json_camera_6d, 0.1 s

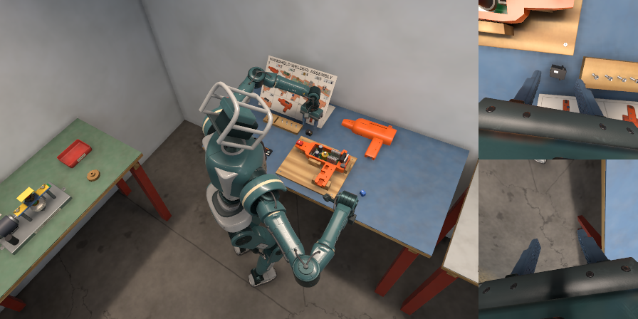R 418 272 1383, 12 59 80, 55 -71 44, 64. L 382 -188 1823, 5 66 75, -75 -47 46, 57. Base. Camera 1471, -12 -59 -80
{"right": {"position": [0.418, 0.272, 1.383], "rotation": [-0.826, -0.386, 0.411, 0.551, -0.709, 0.440], "gripper": 0.064}, "left": {"position": [0.382, -0.188, 1.823], "rotation": [-0.657, 0.589, -0.471, -0.752, -0.471, 0.461], "gripper": 0.057}, "base": [0.000, 0.000, 0.000]}

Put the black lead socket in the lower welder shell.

{"right": {"position": [0.418, 0.272, 1.383], "rotation": [-0.826, -0.387, 0.411, 0.551, -0.709, 0.440], "gripper": 0.064}, "left": {"position": [0.390, -0.182, 1.844], "rotation": [-0.676, 0.626, -0.389, -0.730, -0.493, 0.474], "gripper": 0.057}, "base": [0.000, 0.000, 0.000]}
